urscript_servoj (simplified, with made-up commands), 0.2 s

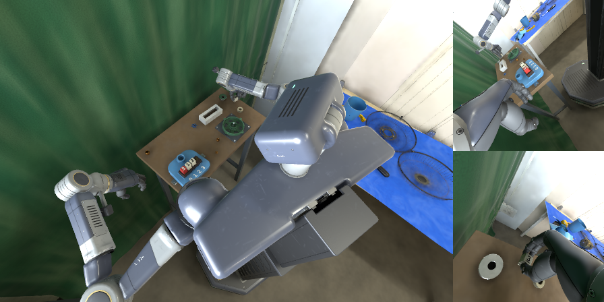R joints 24 74 -88 51 41 -95 112, 621 -299 35, 0 0 -100, 12 -99 0, 16, tips 15 31 124, 23 62 125, 6 61 125, -10 40 64, -21 39 57. L joints 97 76 -83 99 114 -91 -77, 330 361 136, -1 0 -100, -17 99 0, 40, tips 15 -20 124, 23 -74 125, 6 -75 126, -10 -40 66, -21 -39 60. Torso joints 598. Base. Camera -63 297 956, 39 -34 -86, -53 -84 9
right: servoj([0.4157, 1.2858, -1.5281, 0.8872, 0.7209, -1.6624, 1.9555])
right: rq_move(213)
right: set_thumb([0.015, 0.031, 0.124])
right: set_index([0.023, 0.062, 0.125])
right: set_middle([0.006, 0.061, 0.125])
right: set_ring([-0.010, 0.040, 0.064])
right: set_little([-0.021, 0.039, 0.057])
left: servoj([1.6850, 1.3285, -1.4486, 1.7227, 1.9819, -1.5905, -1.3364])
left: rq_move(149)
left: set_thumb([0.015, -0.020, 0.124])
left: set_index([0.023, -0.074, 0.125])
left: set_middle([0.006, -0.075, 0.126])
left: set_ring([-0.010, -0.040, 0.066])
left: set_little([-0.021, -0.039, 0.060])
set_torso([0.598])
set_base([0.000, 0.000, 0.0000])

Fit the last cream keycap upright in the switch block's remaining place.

right: servoj([0.4460, 1.3583, -1.5018, 0.9823, 0.7539, -1.7483, 1.9273])
right: rq_move(252)
right: set_thumb([0.017, 0.050, 0.117])
right: set_index([0.023, 0.051, 0.122])
right: set_middle([0.006, 0.051, 0.121])
right: set_ring([-0.010, 0.040, 0.061])
right: set_little([-0.021, 0.039, 0.056])
left: servoj([1.6866, 1.3271, -1.4499, 1.7236, 1.9804, -1.5899, -1.3376])
left: rq_move(151)
left: set_little([-0.022, -0.039, 0.060])
set_torso([0.599])
set_base([0.000, 0.000, 0.0001])
